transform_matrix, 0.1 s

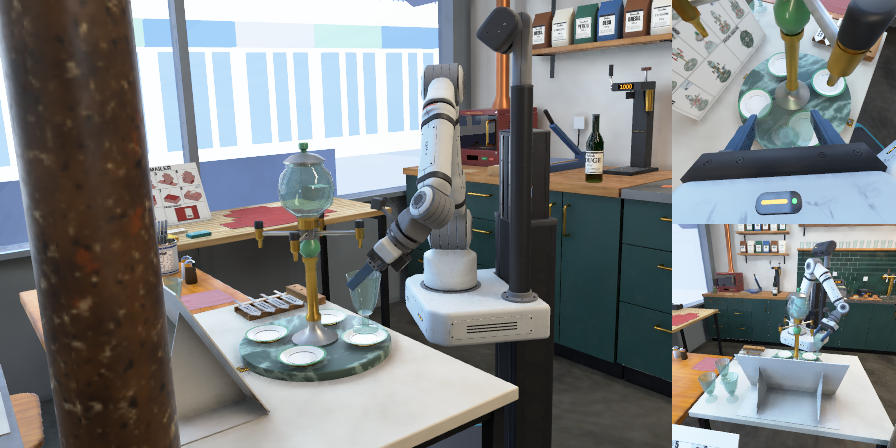R 347 329 185, 62 -35 -70, -50 -87 -1, 75. Base. Camera 496 1560 557, -8 -98 -20, -99 9 -5
matrix: 0.608 -0.496 0.620 0.347 -0.354 -0.868 -0.347 0.329 0.710 -0.008 -0.704 0.185; gripper: 0.075
base: 0.000 0.000 0.000

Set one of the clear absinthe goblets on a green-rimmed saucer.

matrix: 0.585 -0.564 0.583 0.322 -0.402 -0.826 -0.396 0.298 0.705 -0.003 -0.709 0.164; gripper: 0.065
